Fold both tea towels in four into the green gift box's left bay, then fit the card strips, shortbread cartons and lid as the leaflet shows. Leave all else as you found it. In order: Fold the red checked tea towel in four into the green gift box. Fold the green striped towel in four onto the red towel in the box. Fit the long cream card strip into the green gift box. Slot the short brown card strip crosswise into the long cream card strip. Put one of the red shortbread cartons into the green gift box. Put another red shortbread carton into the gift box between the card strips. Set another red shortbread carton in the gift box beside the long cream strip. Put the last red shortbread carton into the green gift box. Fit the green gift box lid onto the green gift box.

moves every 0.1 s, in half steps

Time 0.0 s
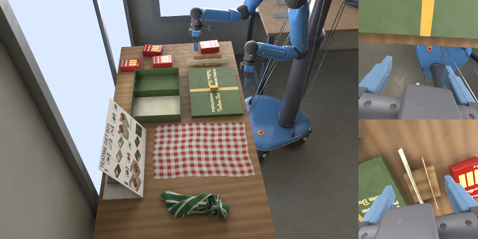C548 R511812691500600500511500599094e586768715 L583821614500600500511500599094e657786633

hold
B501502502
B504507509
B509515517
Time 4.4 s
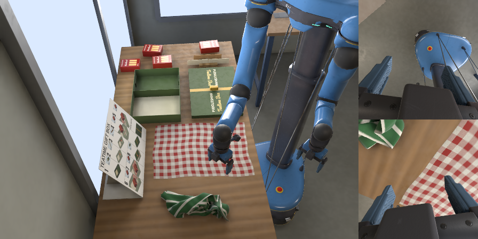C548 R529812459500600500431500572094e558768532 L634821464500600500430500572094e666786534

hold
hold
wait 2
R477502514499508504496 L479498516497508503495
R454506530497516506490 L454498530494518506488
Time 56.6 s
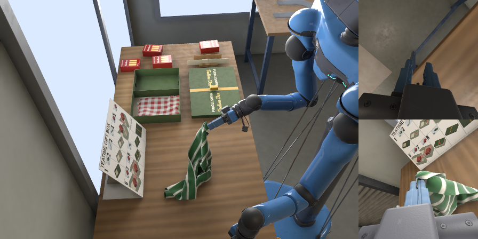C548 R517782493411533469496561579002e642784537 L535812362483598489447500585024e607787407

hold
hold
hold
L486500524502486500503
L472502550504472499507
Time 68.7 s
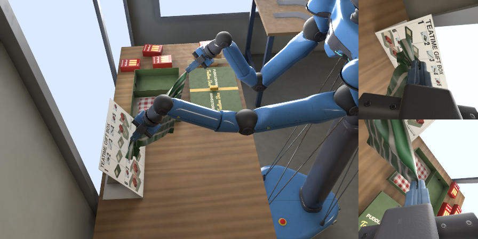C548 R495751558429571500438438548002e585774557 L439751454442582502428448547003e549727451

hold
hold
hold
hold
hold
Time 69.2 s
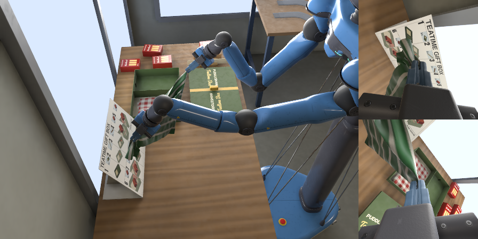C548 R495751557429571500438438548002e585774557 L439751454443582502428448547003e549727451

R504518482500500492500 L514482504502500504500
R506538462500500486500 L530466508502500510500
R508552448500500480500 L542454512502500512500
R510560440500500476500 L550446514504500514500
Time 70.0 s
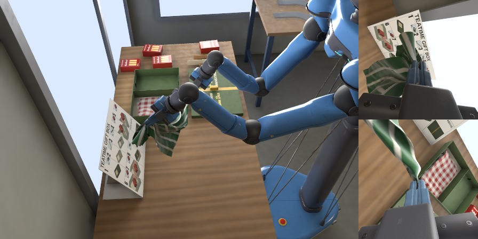C548 R498773536453588499422459548002e585774547 L456732459429570506439434544003e557745453

R510564436498500474500 L552442516504500514500
R510562436498500474500 L552440516504500514500
R510562438498500476500 L552442516504500514500
R510562438498498476500 L552440516504500516500
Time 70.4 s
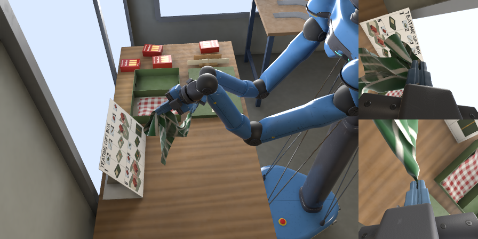C548 R500788522472596499416476548002e583771541 L468719462421561508447426541003e560749454

R510560436498498474500 L552440514504500516500
R510558440498500476500 L548444514504500514500
R508546452498500482500 L538456512504500512500
R506528468500500488500 L526470508504500508500
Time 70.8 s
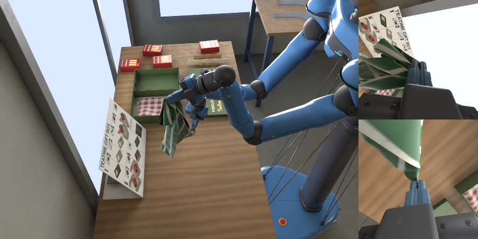C548 R502801509489599497413492548002e580767536 L478707465415552509455419539003e561750456

R502500496500500498500 L504494502502500500500
R498478524500500508500 L482518496498500494500
R494458546500500518500 L466540492496500490500
R492442558500500524500 L456552488496500486500
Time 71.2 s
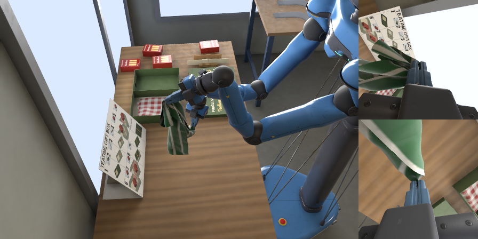C548 R501797513484599498413487548002e581769538 L475711464417555509452421540003e560749456

R490436564500500524500 L450556486496500486500
R490436566502500526500 L450558486496500486500
R490436566502500526500 L450558484496500486500
R490434564502500526500 L448556484496500484500
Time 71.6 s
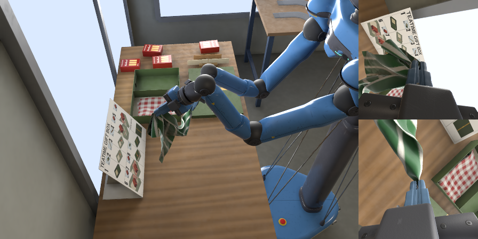C548 R499782527464593498417470548002e584773544 L463724461424564507444429542003e559748454

R492434564502502526500 L448556484496500484500
R492434564500502526500 L450558484496500486500
R490434564500500526500 L452558486496500486500
R490434564502500526500 L452556486496500484500
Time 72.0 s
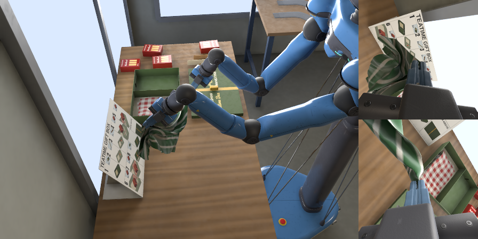C548 R497768542447584498425454548002e585774549 L452737458432573505436437544003e556742452

R492434564502500526500 L450554484494500484500
R492436562502502524500 L450554484494500486500
R494446552500502520500 L460546486496500490500
R496458538500500516500 L470532490498500492500
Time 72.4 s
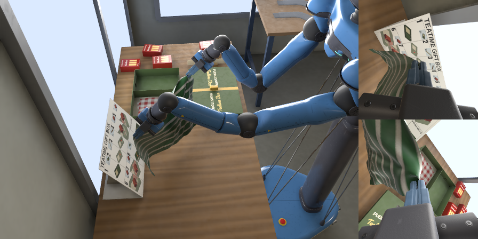C548 R496754555433574500435441548002e585774555 L441749455441581502429447546003e551731451

R498476520500500510500 L484516496
hold
hold
L502496498
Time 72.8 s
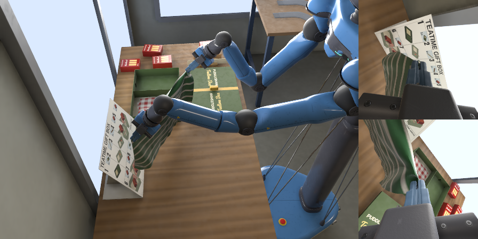C548 R495751557429571500438438548002e584774557 L439751454442582502428448546003e549728451

hold
hold
R502500502
L500498502
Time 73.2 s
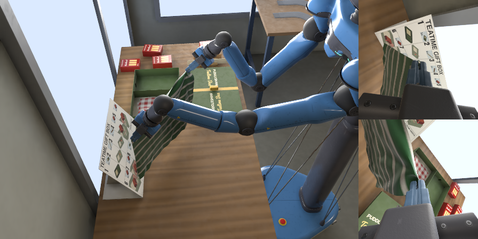C548 R495751557430571500438438548002e585774557 L439751454442582502428448546003e549728451

hold
hold
hold
hold
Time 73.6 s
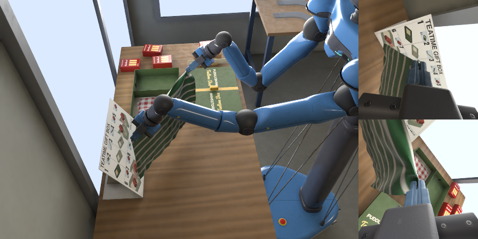C548 R496751558430571500438438548002e585774557 L439751455442582502428448546003e549728451

hold
hold
hold
hold
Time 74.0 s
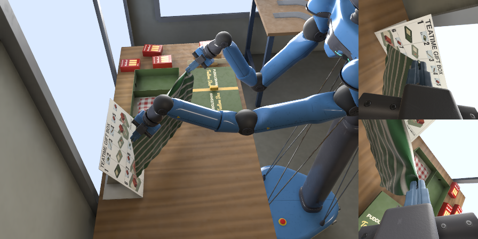C548 R495751557430571500438438548002e585774557 L439751455442582502428448546003e549728451

hold
hold
hold
hold
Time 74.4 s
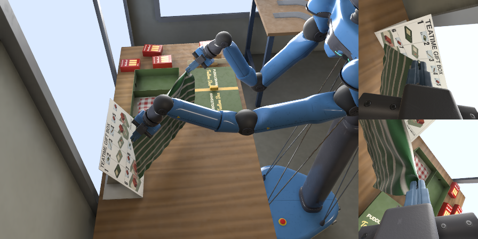C548 R495751557430571500438438548002e585774557 L439751455442582502428448546003e549728451

hold
hold
hold
hold
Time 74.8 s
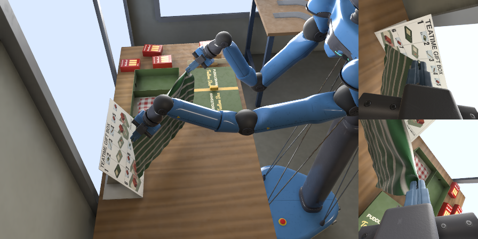C548 R495751557430571500438438548002e585774557 L439751455442582502428448546003e549728451

hold
hold
hold
R512518494500500494500 L512518492498500492500
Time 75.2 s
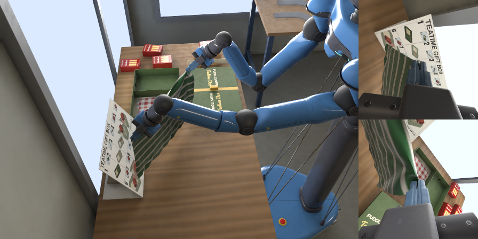C548 R495751557430571500438438548002e585774557 L439751455442582502428448546003e549728451

R524538486500500488500 L526540484498500486500
R538546478500500488500 L540548474498500486500
R550544470498498490500 L552544468498500486500
R564542464494498490500 L564542462498500488500
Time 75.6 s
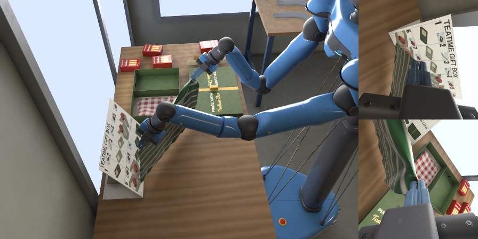C548 R503761553436577499432444548002e591778555 L447761450451587501423456547003e552735449

R574540460494498492500 L574540460498500488500
R578538460494496494500 L578540460496500488500
R578538462492498494500 L578540460496498490500
R576540462492498494500 L576540460498498490500
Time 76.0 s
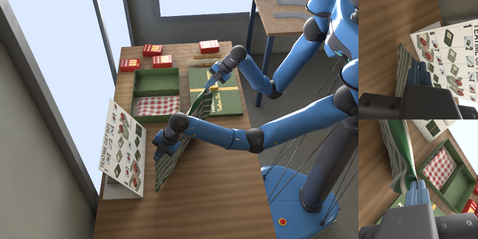C548 R520770544440579494429450550002e606785553 L464770441458591499420463548003e561751445

R576540460494496494500 L576540458498498488500
R576542460494496492500 L576542458496500488500
R574544460494498490500 L576544458496500490500
R570544462496498488500 L572544462498498490500
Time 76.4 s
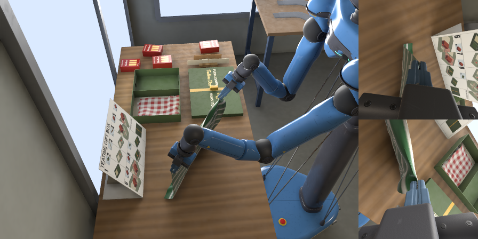C548 R536779535444582489425456550002e623789553 L480779432465593497418471548003e571763441

R566546466496498486500 L566546464498498490500
R564548468498498484500 L564550466498500490500
R562550468498498482500 L562550466500500490500
R560552468498498482500 L562550468500500490500
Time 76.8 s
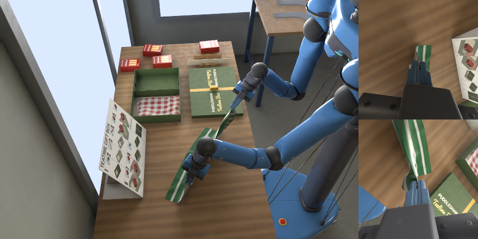C548 R551790527454588487420466550002e635790555 L495790424471596496415477548003e581771439

R562552468500498482500 L562550466498500492500
R562550468500498480500 L562552466498500492500
R562550468500498480500 L562550468500498490500
R562550468498498482500 L560550468500498490500
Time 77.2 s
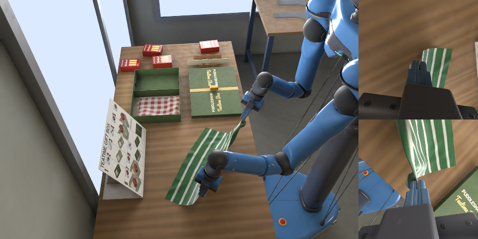C548 R564801520467593486416477549002e643790559 L508801416478597495414482548003e592778437

R560548468498498482500 L558548468498500492500
R552540472500498484500 L552542472498500492500
R540532480500500488500 L540532480500500494500
R522518490498500492500 L522518488500500496500
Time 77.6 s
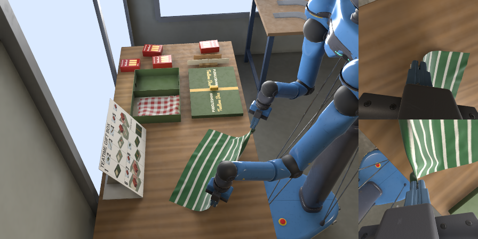C548 R576811514478596486414487549002e647789564 L520810410483598495413487548003e600782437

hold
R500500500
hold
hold
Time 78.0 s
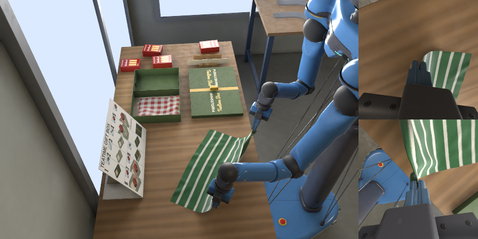C548 R576811513479597485413489549002e648789564 L520811410484599495413488548003e601782437

hold
hold
R478506512502498502500 L484506508502498496500
R454516524504498502500 L464516518502496494500
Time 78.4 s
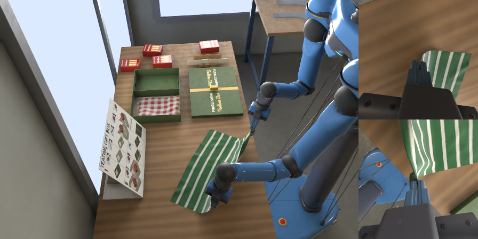C548 R573812515479597486413488548002e647789563 L518812411486599496412489547003e599782436

R440522530506498502500 L452522524504496492500
R434524532506496502500 L450526526504498492500
R436528532506496498500 L450528526502498498500
R440532532508498496500 L454532524502496502500
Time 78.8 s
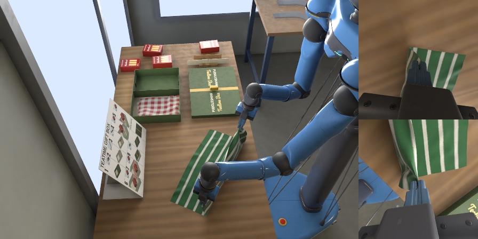C548 R559819522480597489412487545002e641790558 L507819417490599497411492545003e590777437

R442536530508498494500 L456534522502496506500
R444538528506496492500 L456536522500496508500
R444540528506496490500 L454540522500496510500
R442540528506498490500 L454540522500498510500
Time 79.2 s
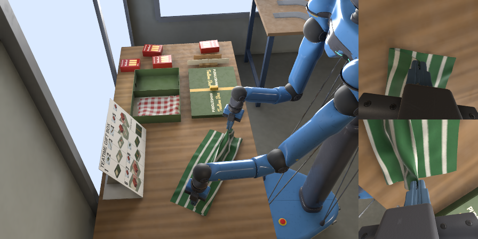C548 R546828528487599493410491542002e630790554 L497827422484599498410487542003e585774438

R442540528506498490500 L456540522500498508500
R444540528506496490500 L456540522500496508500
R444538528506496490500 L456538522500496510500
R444536528506498490500 L456538522500496510500
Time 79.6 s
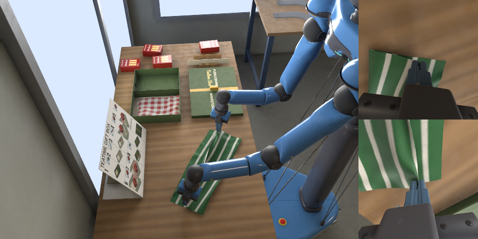C548 R533837535496600497408497539002e616788552 L487837427478598497410481540003e579770440

R450532524506498492500 L462534520500498508500
R462526520506498494528 L470526514500498508527
R480514510502498496500 L484514508
R494504504
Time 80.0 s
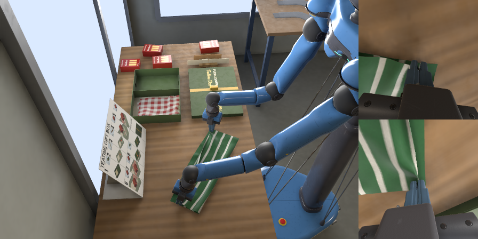C548 R526842538501600500408501538002e605784551 L481842430475597497410478539012e574765441

L502500500
hold
hold
hold
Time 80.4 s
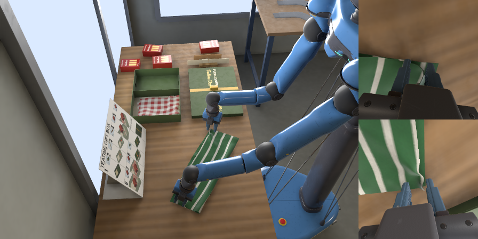C548 R526842538500600500408500538030e605784551 L482841430474597497411477539030e574765441

hold
hold
hold
R502498500
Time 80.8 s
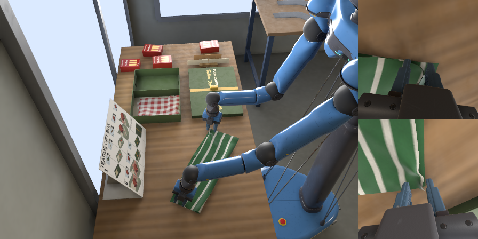C548 R526842538500600500408500538030e605784551 L481841430474597497411477539030e574765441

hold
R500496500 L500494500
R500480500500500504500 L500478500
R500458500500500508500 L500460500
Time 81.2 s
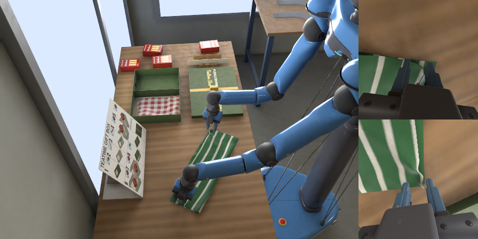C548 R526838538498600500408498538030e606785551 L481838430474597497411478539030e574766441

R502438500498500512500 L500438500
R500426498498500514500 L502424500
R500422500498500514500 L502422500
R500426500498500514500 L500426500
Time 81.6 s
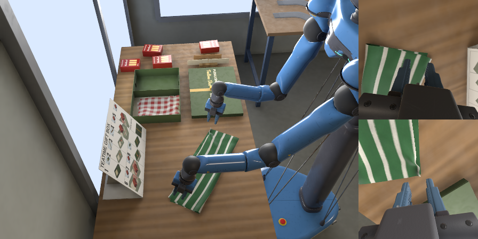C548 R527822538487599498408489538030e610786552 L482822430474597497411477539030e576768441

R500444500498500510500 L498442500
R500462500498500506500 L498460500
R500480500 L500480500
hold
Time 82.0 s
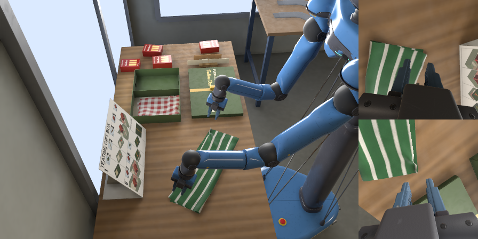C548 R527815538483599497409485538030e610786552 L482815430474597497411477539030e575767441

L500500500
hold
B500499500
B503496501
B508491503
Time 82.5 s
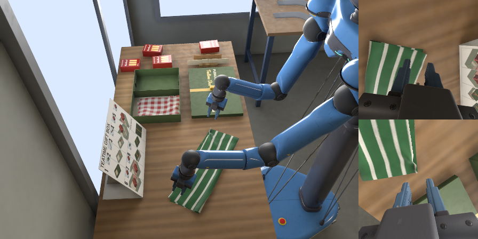C548 R526815539483599497409485538030e610786552 L481814430474597497410477538030e575767442

B514485504
B518479506
B522475508
B526471509
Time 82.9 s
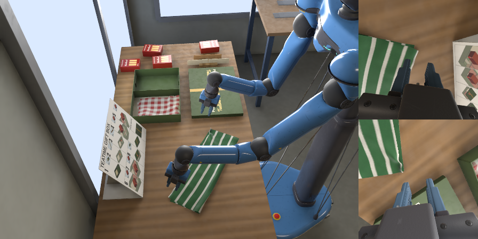C548 R516815546483599497408485536030e601786560 L474815437474597496410477537030e569767449

B529468509
B531466510
B532465511
B532464511
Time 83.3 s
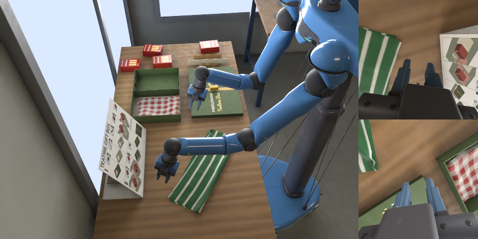C548 R501815557483599496407485533030e586786573 L462815446475597496409477534030e557767461

B531466511
B529468510
B526471509
B522475508
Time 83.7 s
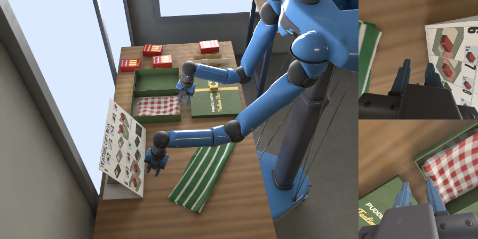C548 R487815567484599496406486530030e571786586 L451815455475597495408478531030e545767473

B518479506
B514484504
B509490503
hold
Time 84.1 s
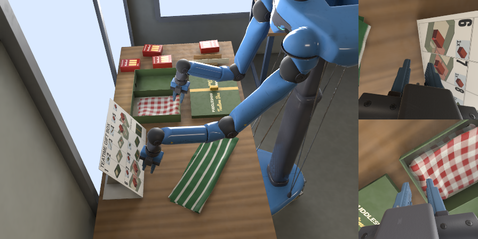C548 R481815571484599495405486529030e563786592 L446815458475597494407478530030e539767478

hold
hold
hold
hold
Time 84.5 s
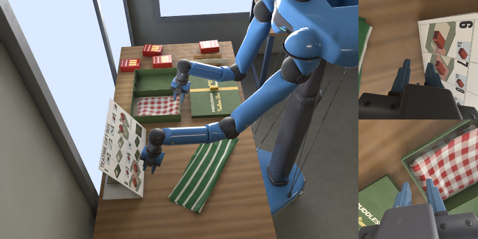C548 R482815570483599496405485529030e563786592 L447815457475597495407477530030e539767478

hold
R504502478500488498503 L527502507496516498505
R513502449502476498509 L559504510492534497511
R521502426504466498500 L585504512490548497500
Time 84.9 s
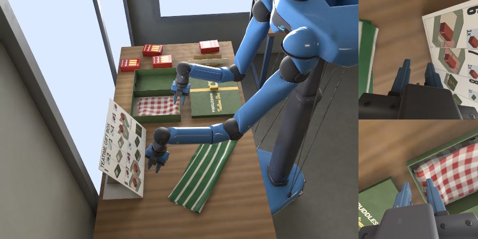C548 R483816563485599495402486517035e563786590 L455815460475597495414480546030e545771479

R527502410504460498515 L601504514488558495518
R527504406504456496500 L607508516487562493500
R525506408504456496506 L607508518487564493510
R523506408504456496500 L607508518487564493500
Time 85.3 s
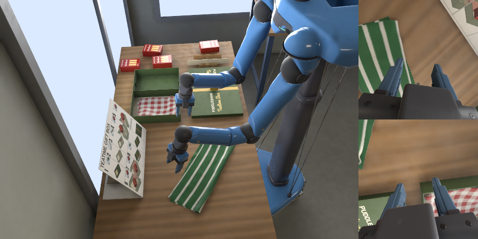C548 R488817542489599495402489484051e561784584 L478816463477597497444490582055e563783483

R523506408504456496506 L607510518487562493506
R523504406504456496500 L607508518487562493500
R525504406504456496506 L607508516487562493507
R527504406502456496500 L607508516487562493500
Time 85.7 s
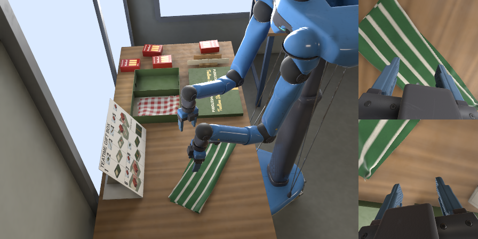C548 R493818521494600496413493451063e557781574 L502818467480598497488501599068e583789487

R525504408502456496506 L607508516487564493507
R523504408504458496500 L607508516487564493500
R523504408504458496506 L603506516487560493503
R525504410502456496500 L585506514488548495500
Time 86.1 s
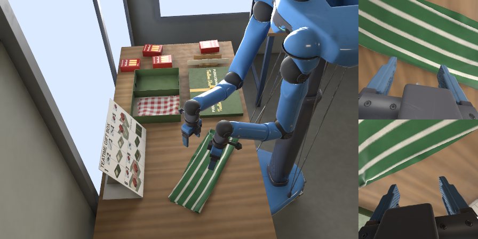C548 R499819500498600498434498425075e554774561 L525820470482598495534510593078e605790493

R522504414502458496503 L561504510492536495500
R519504429502466498500 L532502505496520498500
R513502449502476498500
R505502472500488498500
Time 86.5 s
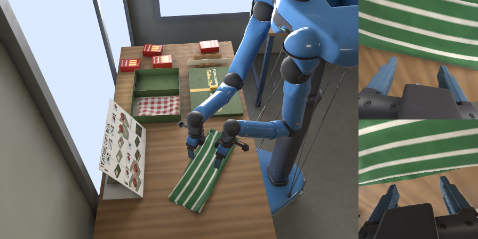C548 R502820486500600501453501412078e551766550 L531820471483598495546513588078e613789496

R501500492
hold
hold
R502518500500500502497 L504524500503500492504
